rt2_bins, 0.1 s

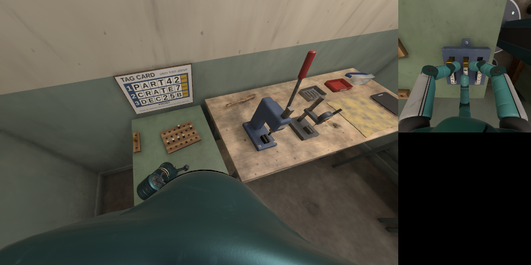R 240 167 93, 3 -1 -100, -99 10 -3, 22, tips 0 -19 152, 16 9 152, -18 10 153. Base. Camera 99 8 787, 53 7 -84, 12 -99 0

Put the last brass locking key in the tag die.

0 130 131 130 139 120 105 216 128 128 128 128 128 128 128 128 128 128 128 128
